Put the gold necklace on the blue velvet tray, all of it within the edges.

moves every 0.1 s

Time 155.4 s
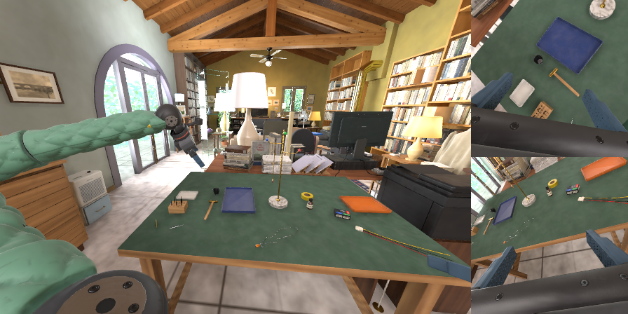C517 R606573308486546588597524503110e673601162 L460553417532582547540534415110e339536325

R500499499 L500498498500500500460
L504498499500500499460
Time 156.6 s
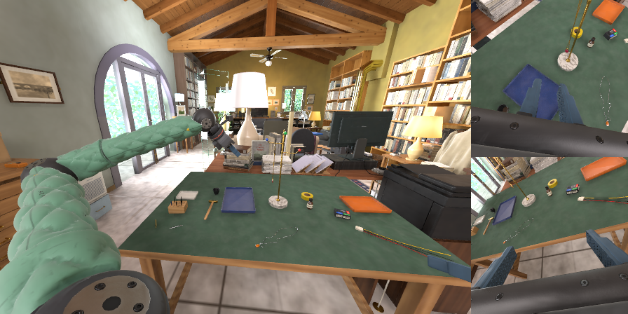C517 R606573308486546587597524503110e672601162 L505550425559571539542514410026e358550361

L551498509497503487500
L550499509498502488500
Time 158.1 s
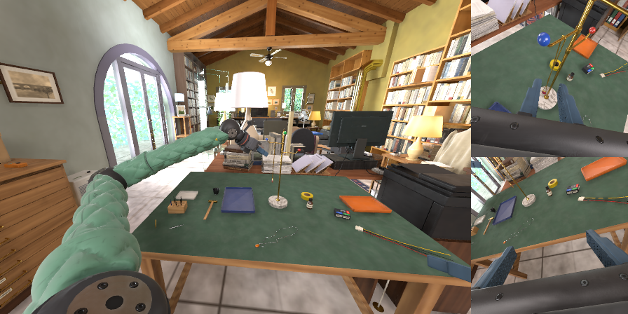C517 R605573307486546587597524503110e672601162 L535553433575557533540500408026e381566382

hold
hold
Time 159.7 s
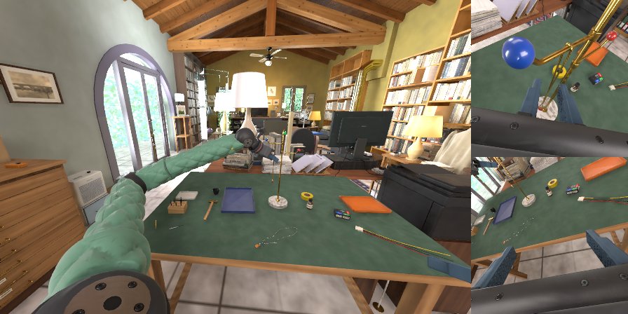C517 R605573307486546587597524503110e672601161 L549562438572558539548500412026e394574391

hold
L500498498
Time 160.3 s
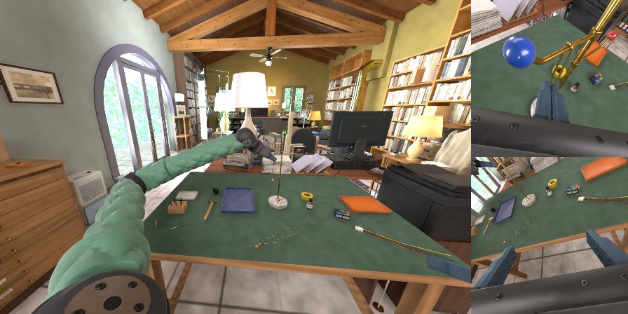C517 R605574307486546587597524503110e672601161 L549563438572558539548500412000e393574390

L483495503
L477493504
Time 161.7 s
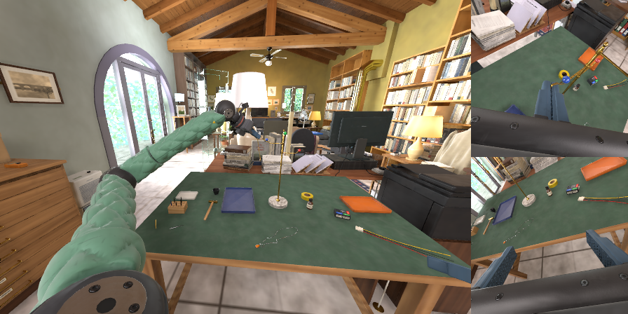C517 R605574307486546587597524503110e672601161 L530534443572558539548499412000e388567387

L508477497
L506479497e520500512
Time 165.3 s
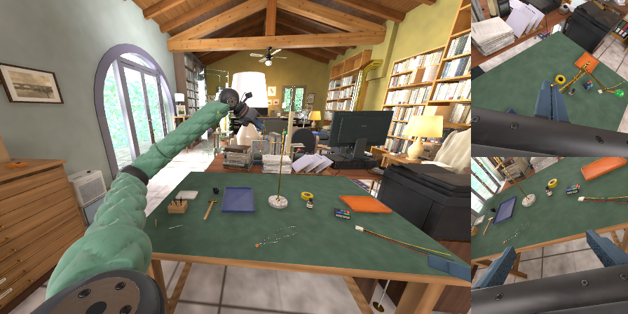C517 R605573307486546587597524503110e672601162 L533524442572558539548500412000e396566392

hold
hold
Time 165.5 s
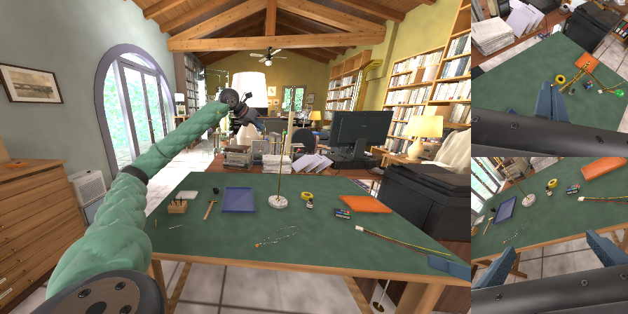C517 R605573307486546587597524503110e672601162 L533524442572558539548500412000e396566392

hold
hold
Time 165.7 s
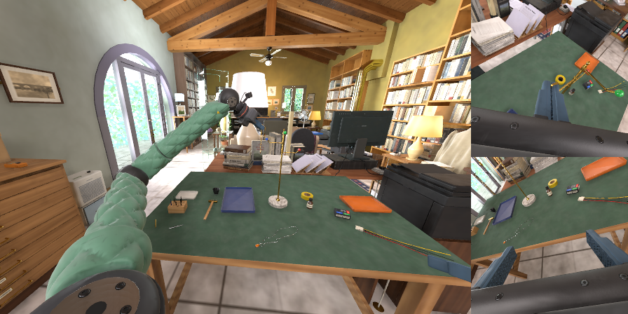C517 R605573307486546587597524503110e672601162 L533524442572558539548500412000e396566392

hold
hold
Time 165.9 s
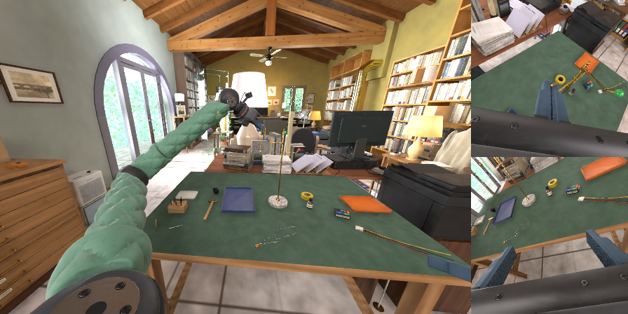C517 R605573307486546587597524503110e672601162 L533524442572558539548500412000e396566392

hold
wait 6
L495498499
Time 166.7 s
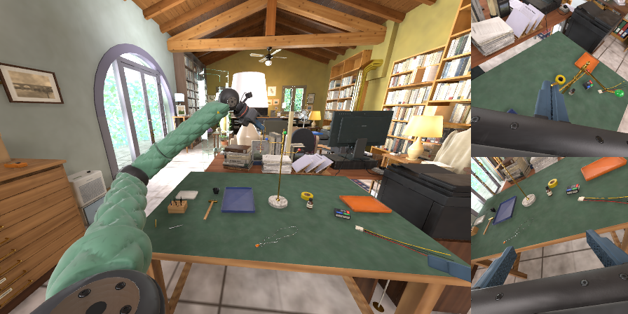C517 R605573307486546587597524503110e672601162 L533524442572558539548500412000e396566392

L490499500
L483500503
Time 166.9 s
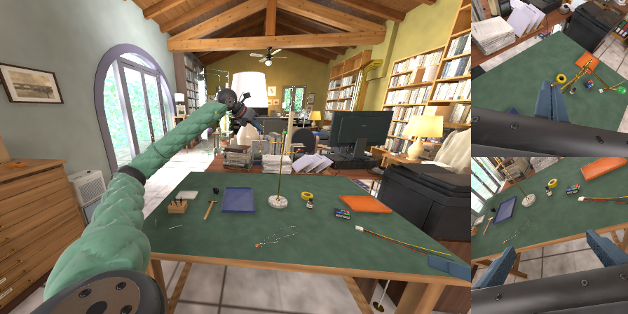C517 R605573307486546587597524503110e672601162 L530524442572558539548500412000e394566391

L476504506500499500500
L471511509500497500500
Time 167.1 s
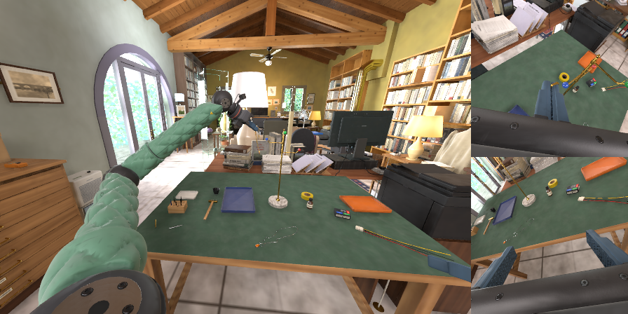C517 R605573307486546587597524503110e672601161 L524526444571558540549500413000e389565388

L467518511500495500500
L470528512501493500500
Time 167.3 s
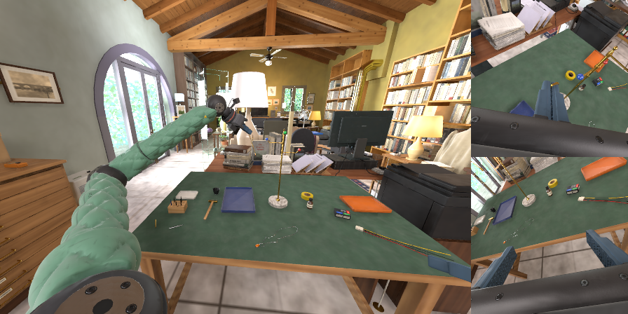C517 R605573307486546587597524503110e672601161 L517531448569558543553500415000e381563382

L474536512501492500500
L480542511500491500500
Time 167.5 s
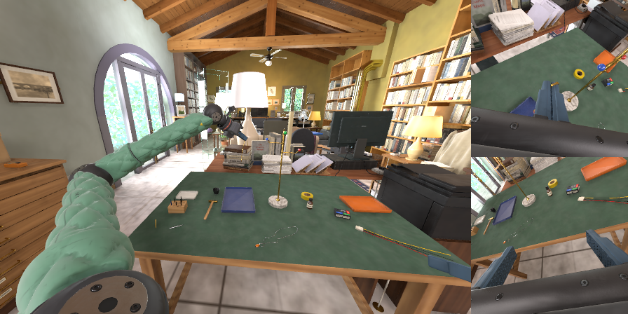C517 R606573307486546587597524503110e672601162 L512540451566557548559500419000e373560376

L484545510500490500500
L488547508500490500500
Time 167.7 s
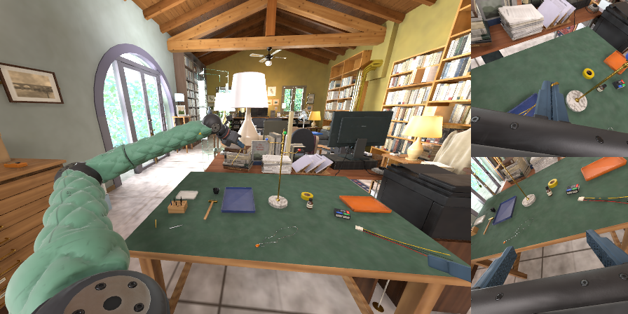C517 R606573307486546587597524503110e672601162 L509551453562557553565500424000e367557371

L491548506500490500500
L493547504500491501500
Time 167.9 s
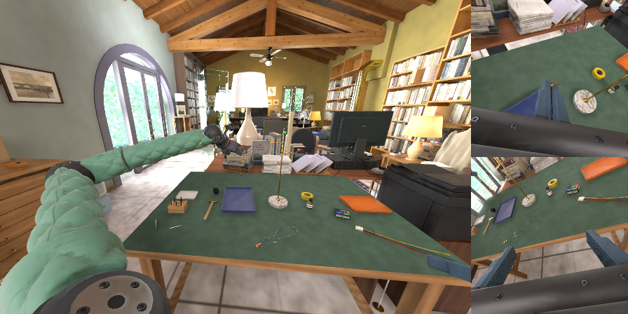C517 R606573307486546587597524503110e672601162 L507562455558557557570500429000e364554368

L495547502499492501500
L496548502498493502500
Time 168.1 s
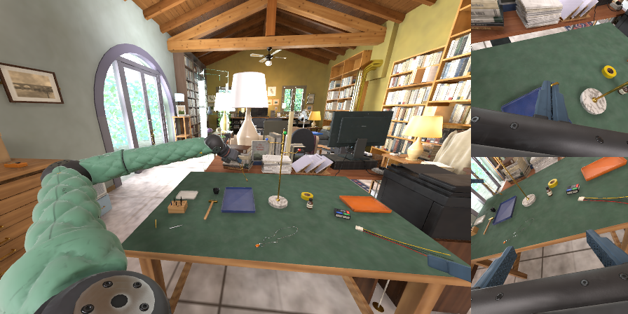C517 R606573307486546587597524503110e672601162 L506573455554559560574500433000e363553367

L498548500497494503500
L499544498496496504500
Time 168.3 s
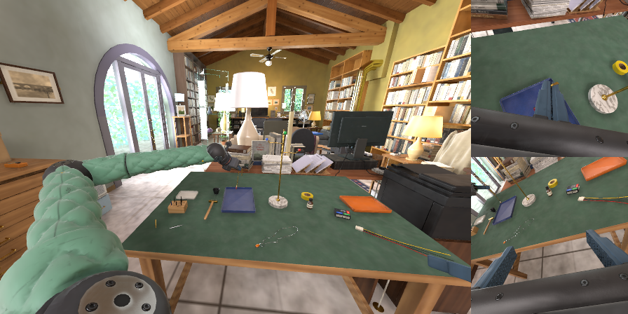C517 R606573307486546587597524503110e672601162 L506584456551561561577500436000e364554367

L499539496495499504500
L499534490495500504500
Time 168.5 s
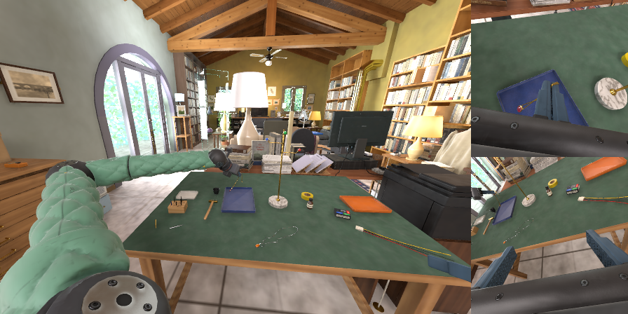C517 R606573307486546587597524503110e672601162 L505593455548565558577500436000e364554368

L499529484495500505500
L499525481495500505500
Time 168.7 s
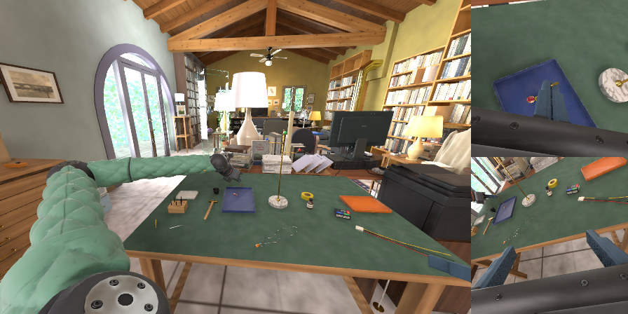C517 R606573307486546587597524503110e672601162 L505599451546569556577500436000e365554368

L499524479495500504500
L499522478496500503500
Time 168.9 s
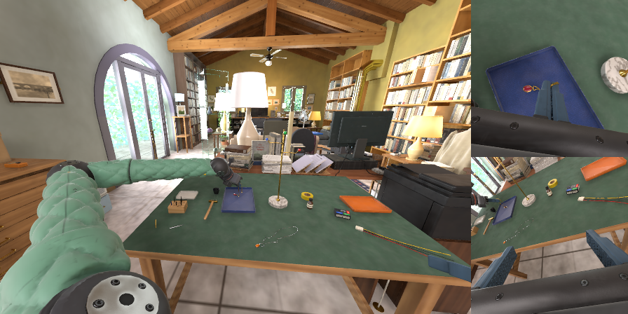C517 R606573307486546587597524503110e672601162 L505605447544572553577500436000e365554368

L498520479497500503500
L499518479497500503500
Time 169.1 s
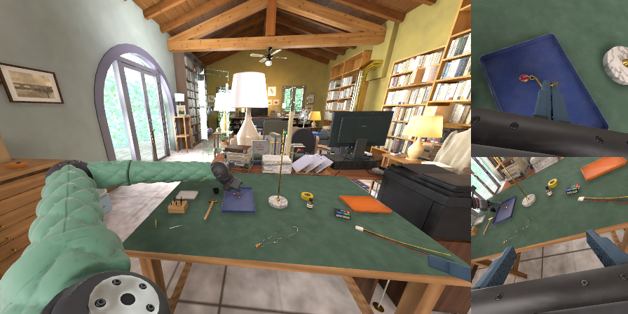C517 R606573307486546587597524503110e672601162 L505609442542574552577500436000e364554368

L499518479497500502500
L499516480498500501500
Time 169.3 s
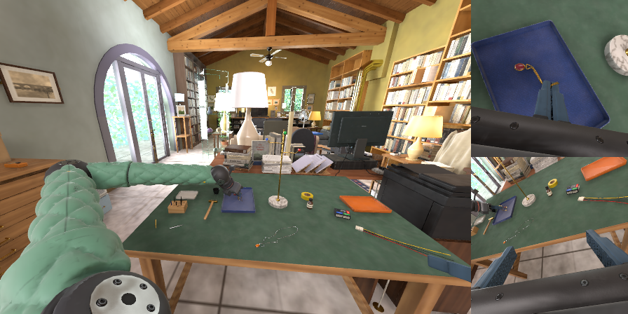C517 R606573307486546587597524503110e672601162 L504614438541576550577500436000e364554368

L499515482499500501500e501507502
L500510487e503506503
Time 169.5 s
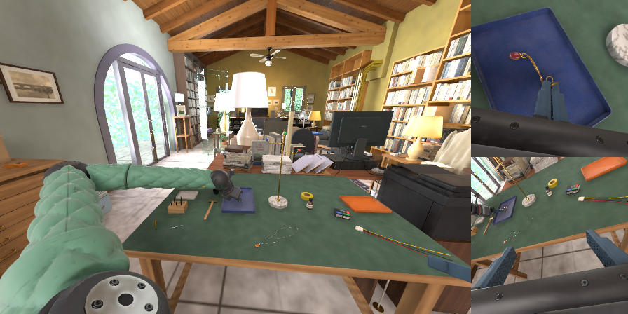C517 R606573307486546587597524503110e672601162 L504617434541576550577500436000e364555367

L500505492e503503503
L500503495
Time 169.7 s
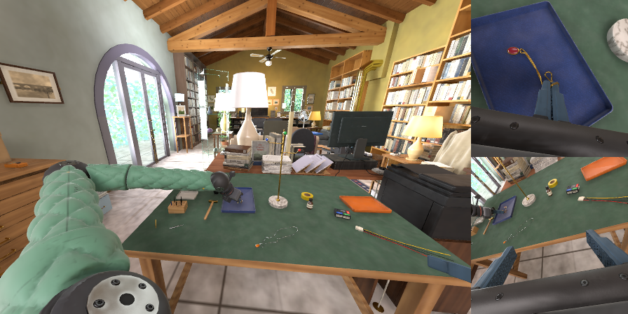C517 R606573307486546587597524503110e672601162 L504618433541576550577500436000e364554367

hold
L500499498
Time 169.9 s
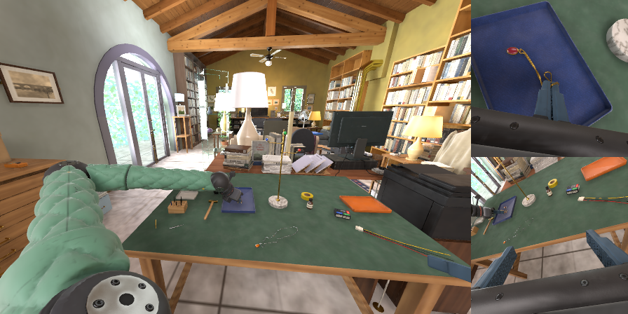C517 R606573307486546587597524503110e672601162 L505618433541576550577500436000e364554367

hold
hold
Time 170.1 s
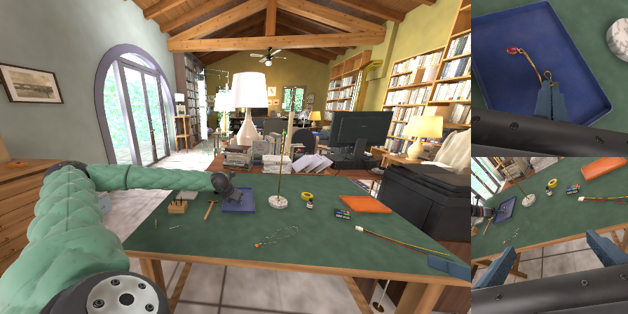C517 R606573307486546587597524503110e672601162 L505619433541576550577500436000e364554367

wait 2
L500498499500500500526
hold
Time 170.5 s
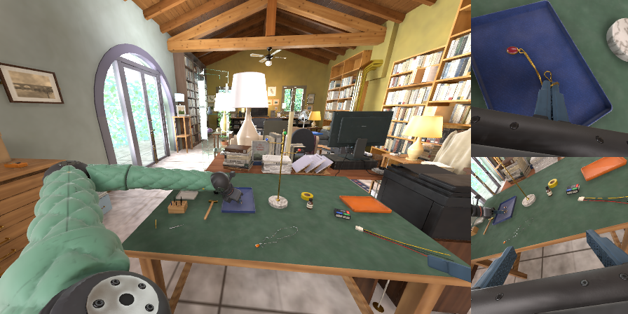C517 R606573307486546587597524503110e672601162 L505619433541577550577500436000e364554367

hold
hold
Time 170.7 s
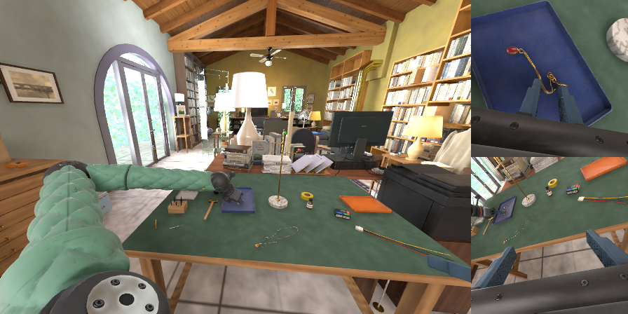C517 R606573307486546587597524503110e672601162 L505619433541577550577500436026e364554367

hold
L498496498497500503500
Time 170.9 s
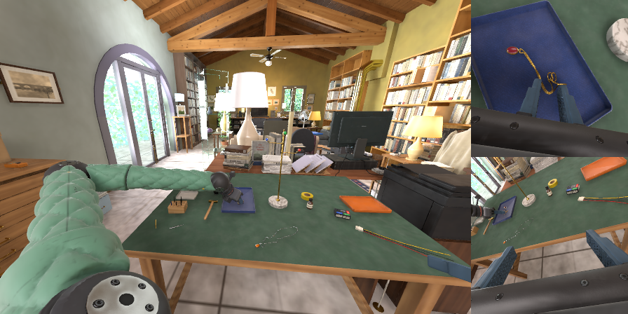C517 R606573307486546587597524503110e672601162 L504619433540577549577500436026e364554367

L497494496493500507500
L497491495491500507500
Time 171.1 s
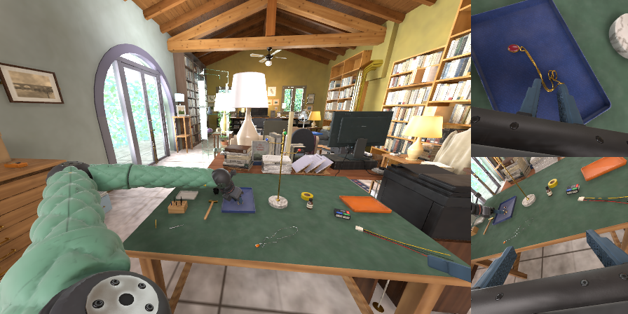C517 R606573307486546587597524503110e672601162 L504617432536582544577500436026e365555368

L496489494492500506500
L494484492495500504500
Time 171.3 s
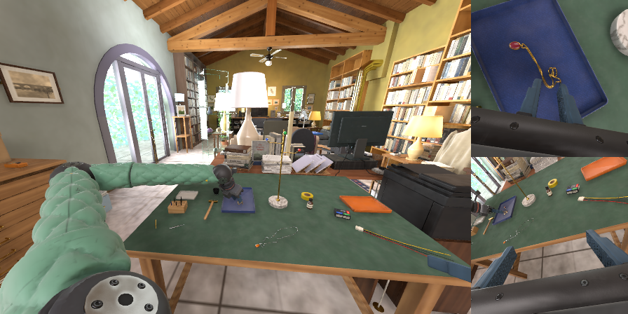C517 R606573307486546587597524503110e672601162 L503615431533586539577500436026e365556369

L492478489499500501500
L490470487504500497500
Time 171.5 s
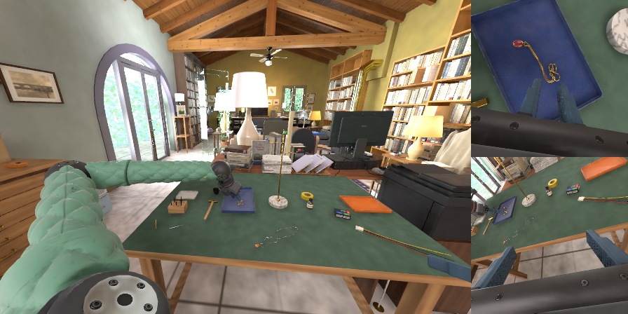C517 R606573307486546587597524503110e672601161 L501610429533586540577500436026e364554368

L489463485508500493500
L489460485511500491500
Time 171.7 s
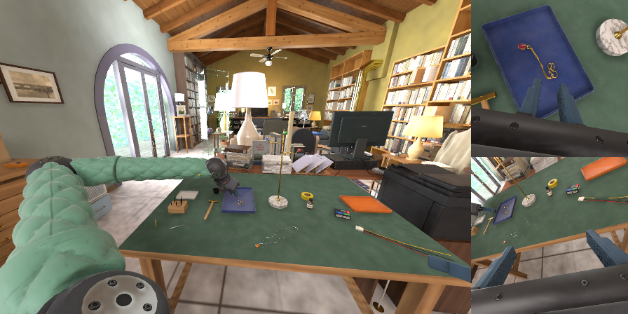C517 R606573307486546587597524503110e672601162 L498602426538580546577500436026e359549362

L490459486512500491500
L492464488510500492500e483487476
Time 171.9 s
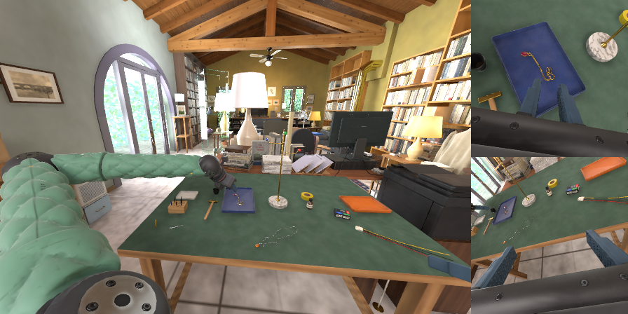C517 R606573307486546587597524503110e672601162 L496593423543573553577501436026e355544355

L493470490509500492500e487491479
L495477493507500494500e490495485
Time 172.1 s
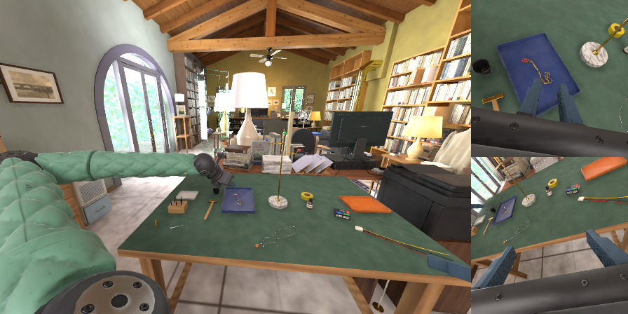C517 R606573308486546587597524503110e672601162 L495588421547568557577500437026e351541350

L496484495504500496500
L498491497502501498500
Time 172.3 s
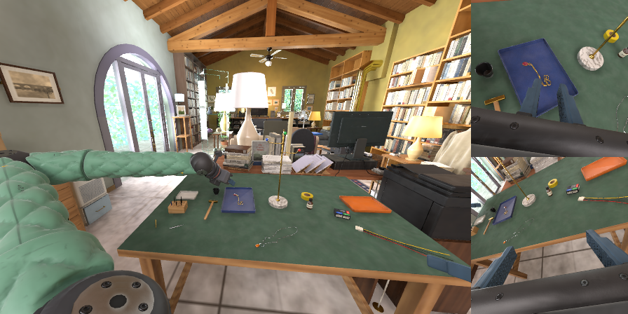C517 R606573308486546587597524503110e672601162 L494585421548565559577500437026e349540347

hold
L501498498501500500500
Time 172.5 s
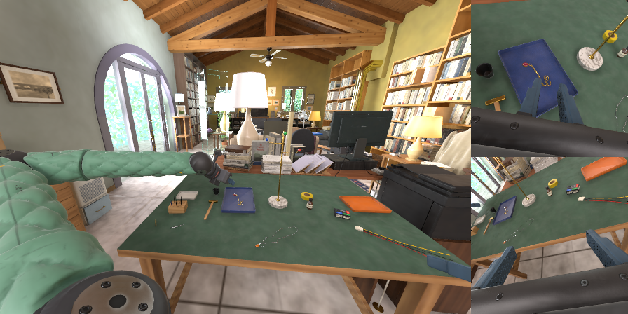C517 R606573308486546587597524503110e672601162 L494585421549565559577500436026e349540346

hold
L500498499
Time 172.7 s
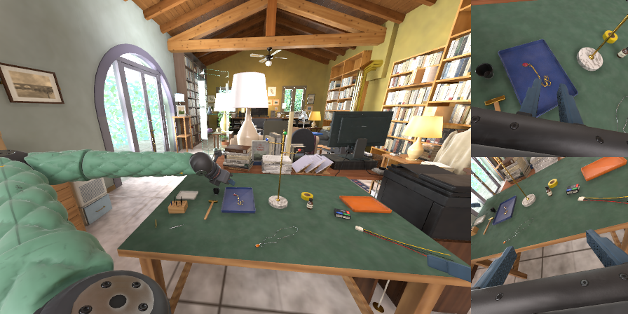C517 R606573308486546587597524503110e672601162 L494585421549564559577500436026e349540346

hold
hold
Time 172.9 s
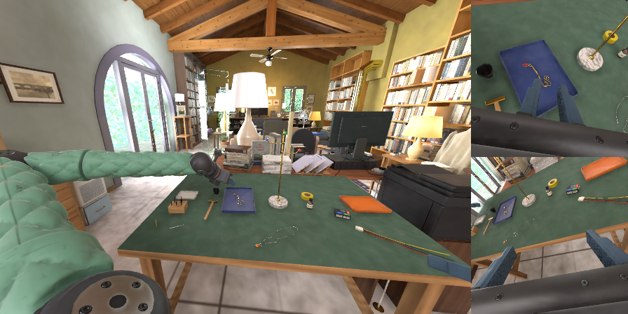C517 R606573308486546587597524503110e672601162 L494585421549564559577500436026e349540346

hold
hold
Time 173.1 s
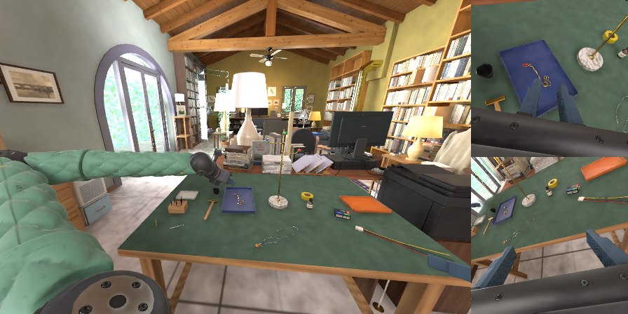C517 R606573308486546587597524503110e672601162 L494585421549564559577500436026e349540346

hold
hold
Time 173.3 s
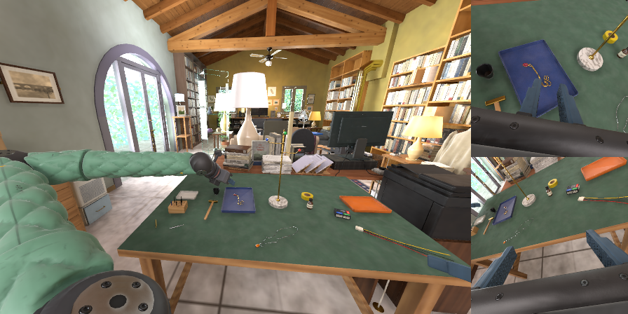C517 R606573308486546587597524503110e672601162 L494585421549564559577500436026e349540346

hold
L500498499
done
